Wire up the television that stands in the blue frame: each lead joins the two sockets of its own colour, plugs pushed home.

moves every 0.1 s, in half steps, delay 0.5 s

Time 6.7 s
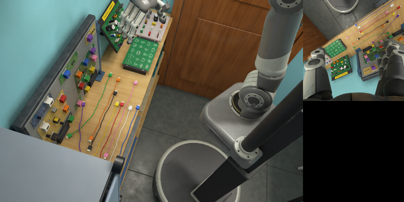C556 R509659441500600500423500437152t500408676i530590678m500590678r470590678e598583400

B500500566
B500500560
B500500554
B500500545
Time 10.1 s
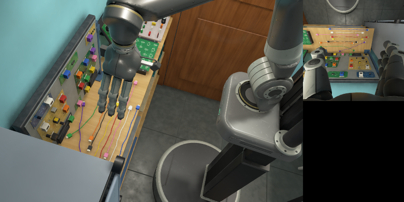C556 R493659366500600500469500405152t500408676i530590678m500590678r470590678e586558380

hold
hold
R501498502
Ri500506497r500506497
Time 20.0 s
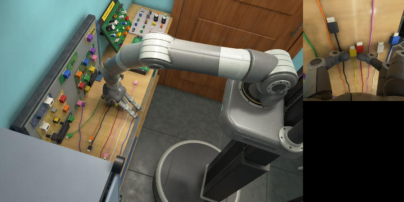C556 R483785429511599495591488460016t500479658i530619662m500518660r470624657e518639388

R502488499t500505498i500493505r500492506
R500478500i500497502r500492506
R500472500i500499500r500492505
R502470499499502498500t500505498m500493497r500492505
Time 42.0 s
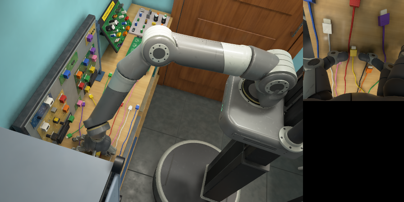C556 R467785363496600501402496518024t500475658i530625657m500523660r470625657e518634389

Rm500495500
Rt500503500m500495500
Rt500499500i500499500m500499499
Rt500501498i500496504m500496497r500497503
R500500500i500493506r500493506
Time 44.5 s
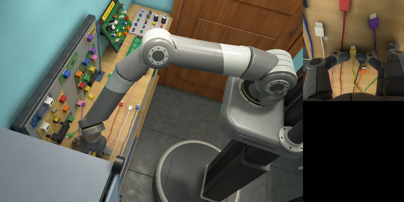C556 R463784362496600501402496518013t500480658i530603674m500516660r470606671e518636388

R500502500r500507494
R500506500i500508493
R500510500i500504497
R501512502m500501501
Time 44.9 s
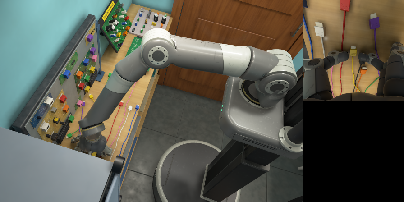C556 R463784362496600501402496517023t500475658i530613667m500522660r470615665e518636389

R501514502r500501499
Rm500502503
Rm500503504
Rm500504505
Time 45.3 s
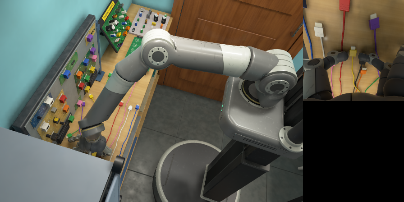C556 R463785362496600501402496517024t500475658i530623658m500522659r470623658e518637388

hold
Rm500505506
R505506502
R505504502m500506506
R503510503
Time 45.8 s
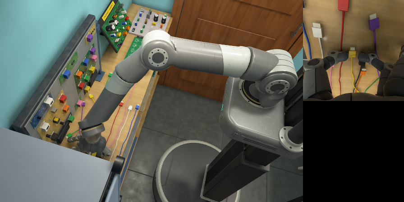C556 R462785362495600501402495517023t500474658i530624657m500521658r470624657e518637388

R503514503
R503516503m500506505
hold
Rm500507506
hold
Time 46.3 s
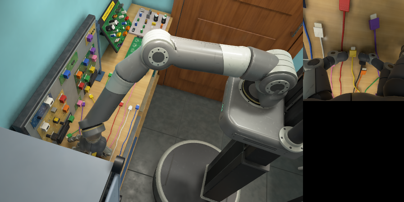C556 R462785361495600501402495517024t500474658i530624657m500522660r470624657e518637388

Rt500505500m500500504
Rm500497502
Rt500505500m500496501
Rt500504500m500496501
Rt500503500m500497502
Rt500499500m500499500r500500501
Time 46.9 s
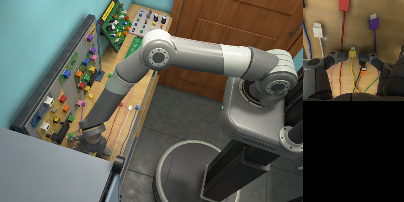C556 R462785361495600501402495517024t500475658i530624657m500522659r470624657e518637388

Rt500501499i500496504m500495497r500496504
Rt500504499i500493506m500492496r500493506
Rt500504499i500493506m500492496r500493506
R501500504i500492506r500492506
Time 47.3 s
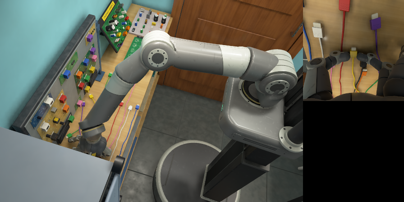C556 R463786362496600501402496517015t500480657i530624657m500518660r470625657e518638388

R501496504500500500500i500492506r500492506
R504488501i500492506r500492506
R508482499t500502499i500492505m500495498r500492505
R514476497t500501500i500493505m500497499r500492505
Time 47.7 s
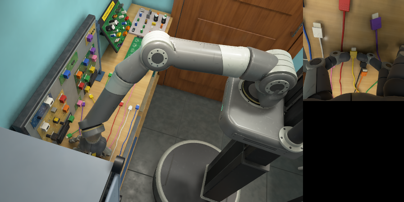C556 R463786362496600501402496518014t500480656i530622660m500517659r470622660e518638388

R518472496i500497502r500495503
R518474496i500498501r500497502
R516480498i500502498r500499500
Ri500502498r500501499
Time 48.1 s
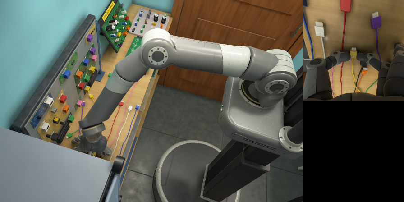C556 R463785362497600501402497518013t500480657i530612667m500517659r470612667e518636389

R502498499i500501499
hold
hold
hold
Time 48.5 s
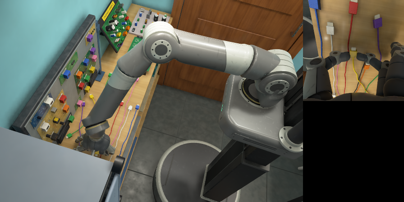C556 R467779361496600501402496518014t500480658i530606671m500517660r470605671e519629388

hold
R501482502500502500500e504486511
R500462506498506501500
R502440518496514506500
R506428534495524508500
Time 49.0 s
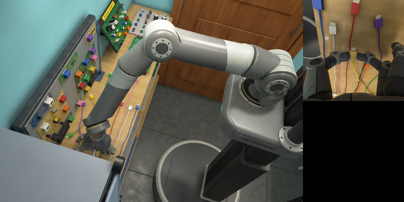C556 R468778361496600501402496518014t500480658i530608670m500517660r470606670e519628388

R508420552494532513500t500502499
R512420568494540519500t500503498i500498501m500496498r500499501
R516426579496542523500t500502499m500496499
R518432585498540524500t500503499i500497502r500498501
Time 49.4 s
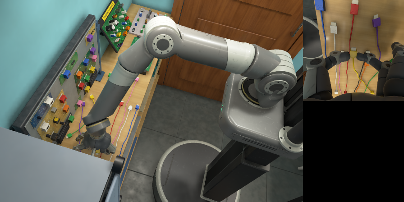C556 R468774361496600500402496520014t500479658i530607670m500517660r470606670e520624390

R518436591501538525500t500503499i500496503m500495498r500496502
R519438593501538525500i500493504m500494497r500495503
R520440595501536525500t500504498m500493496r500493503
R519442599500536523500m500492496r500494503
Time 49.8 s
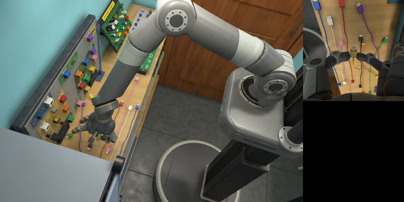C556 R469759370487599498409488539014t500480658i530607670m500517660r470606670e527604394

R520446601497534522500i500496502r500495502
R524450600495532521500t500505498i500496502e521474510
R526452601492532520500m500493497r500498501
R526452599488530519500
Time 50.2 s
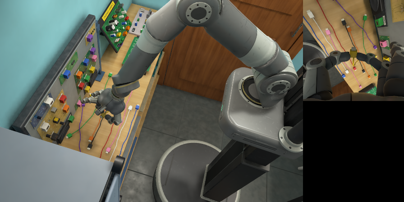C556 R473742393466594505432472568014t500480657i530603673m500517660r470602673e537587382

R527452603485530518500t500504498i500498500m500494497
R530454604481530518500t500503499m500494498e544472584
R527456597476528517500t500502499i500502499m500497499r500502499e546478579
R527456590476528517500i500507497r500506497e553478581
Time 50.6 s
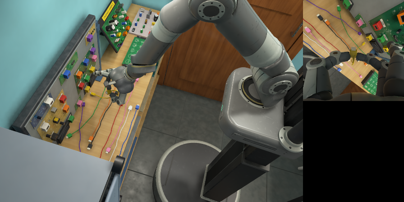C556 R478729415452587513458464583013t500480657i530597675m500516660r470596675e543580379

R526450588475530518500i500509496r500508496e560478578
R529444590473532519500i500507496m500495498r500507496e563478567
R526440576477530519500t500503499i500503498r500503498e561476544
R519436557483528517500i500498501m500494497r500499501
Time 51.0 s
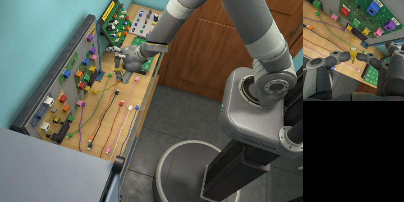C556 R483720435444582516481469593013t500480657i530594676m500517660r470595676e551573396

R510440534489520510500t500504498i500495503m500493496r500495503
R504452516496512506500i500494503m500492496r500494503
R500472506i500495503m500493497r500494503
Rt500502499m500496499
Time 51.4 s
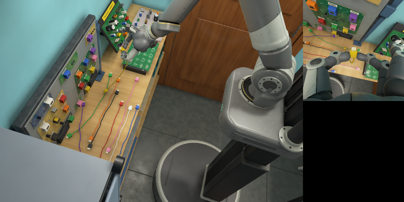C556 R490707458436576515510489599014t500480658i530602673m500517660r470602673e564568412

Ri500503499m500497499r500503499
R500500500i500506497r500507497
Ri500508496r500508496
Ri500506496m500496498r500506496
